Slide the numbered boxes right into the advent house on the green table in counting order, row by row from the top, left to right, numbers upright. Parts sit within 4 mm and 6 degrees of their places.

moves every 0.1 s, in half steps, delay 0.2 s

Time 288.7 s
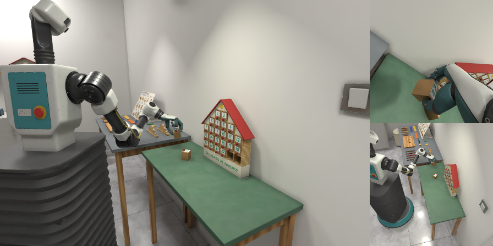C515 R485596566533593482593471520040t515519624i524574625m506574625r490542556l478541552e426583496

hold
B500500497
B499500489
B497499476
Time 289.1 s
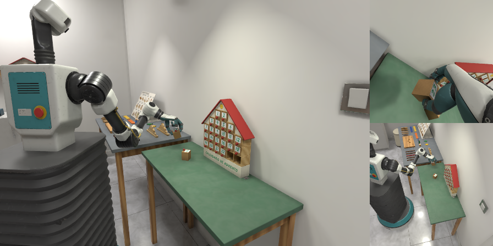C515 R485596566533593482594471520040t515519624i524574625m506574625r490542556l478541551e426583496

B495499462
B494498450
B493498440
B492498433
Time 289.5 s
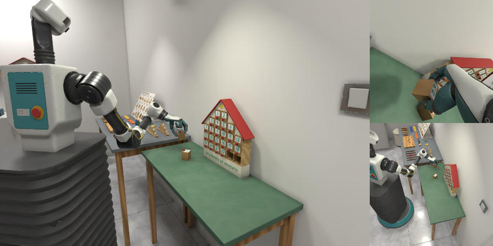C515 R495596555531593479595471513040t515519624i524574625m506574625r490542556l478541551e429583491

B491499426
B490498422
B490498419
B490498421
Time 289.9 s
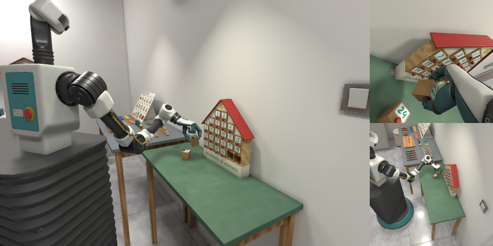C515 R514596524526593473596471494040t515519624i524574625m506574625r490542556l478541551e437583476

B491498425
B491498429
B492498436
B494499446
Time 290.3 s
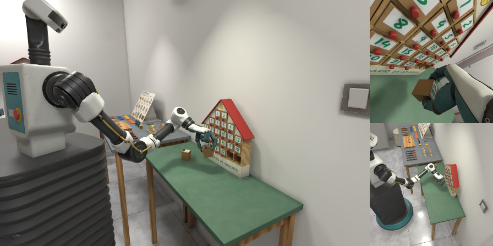C515 R528596485520593468592471472040t515519624i524574625m506574625r490542556l478541551e442583455

B495499457
B496499469
B498499482
hold
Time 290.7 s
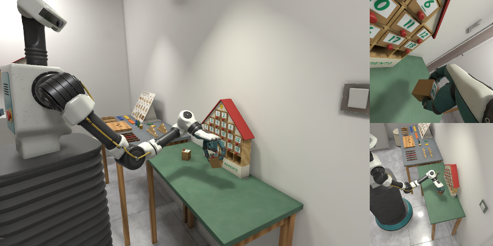C515 R532596458515593466587471459040t515519624i524574625m506574625r490542556l478541551e443582440

Rt500517497i499491498m500492498r500501500l500501499
hold
hold
hold
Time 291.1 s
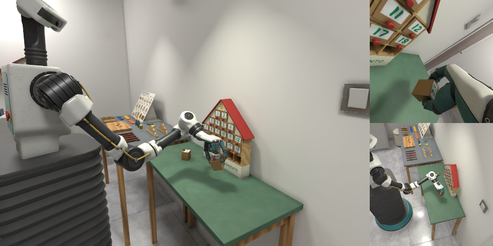C515 R533596455514593465586471458040t515519624i524574625m506574625r490542556l478542551e443582437

R501492508509504493500
R506490519520506486500
R511488531533510477500
R512492537541512474500
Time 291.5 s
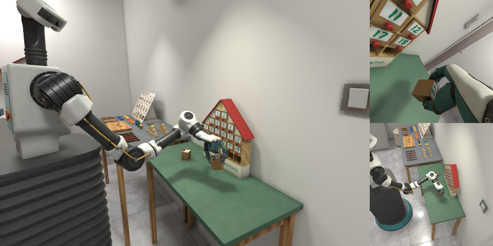C515 R533596456516593468584470455040t514519624i524574625m506574625r490543556l478542551e443583437

R512494541547514471500
R514498544550514469500
R514500544549514471500
R514504544549514471500
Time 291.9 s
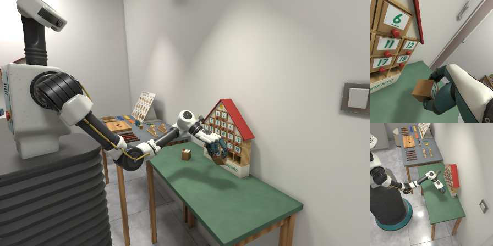C515 R537595464531595492575471440040t514519624i524574625m506574625r490543556l478542551e442583438

R512508543551512473500
R512512543551512473500
R510520543553510475500
R510530541553508477500
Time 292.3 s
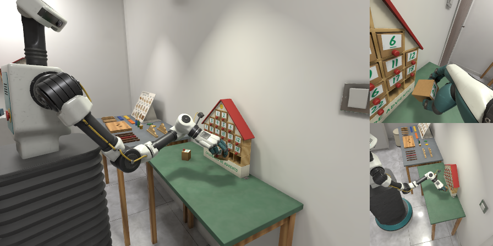C515 R540596474548585519564480426040t514519624i524574625m506574625r490543556l478542551e439584438

R506546535546506483500t503517497i499492499
R505550529535504488500
R502534516521502494500
R499512506508500497500
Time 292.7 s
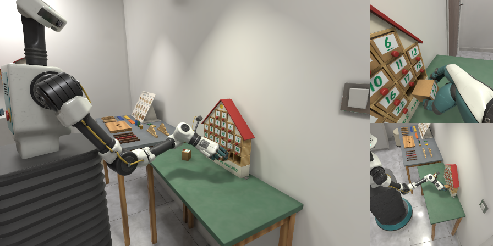C515 R543603482561568541558497419040t515519624i524574625m506574625r490543556l478542551e436586437

hold
hold
R498496500
R502494500
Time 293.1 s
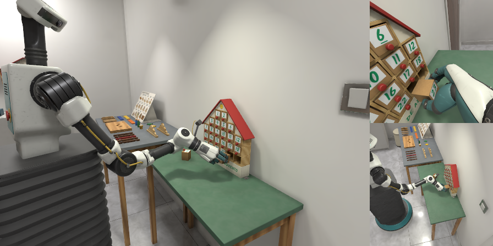C515 R543606484562564545558501419040t515519624i524574625m506574625r490543556l478542551e435587436

R506492501498500496500
R512488501499500494500
R514490499
R516488500
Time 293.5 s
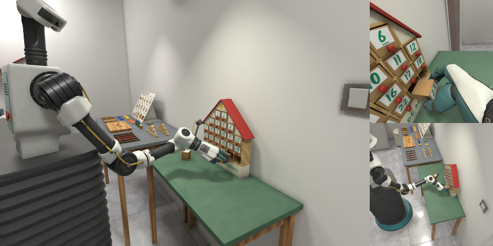C515 R545606484563563545558500419040t515519624i524574625m506574625r490543556l478542551e435587436

R514490501500502498500
R513494507503506494500
R511502513507514487500
R510506519510518483500
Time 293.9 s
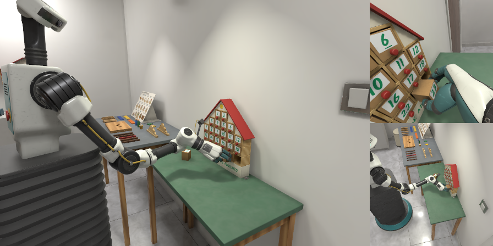C515 R548605484565562544557499418040t515518624i524574625m506574625r490543556l478542551e438585437

R510506521510518483500
R508502519507514487500t500517496
R503500510
hold
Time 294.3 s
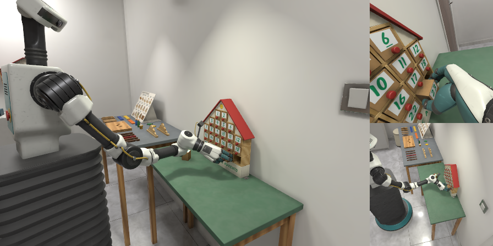C515 R551606487575553540548498412040t515519624i524574625m506574625r490543556l478542551e440582441

hold
Rt501513498i499493499m500494499
R500498500t500504500i500498500m500498500
Rt500499500i500501500m500501500
R496500500t500497500i500503500m500503500
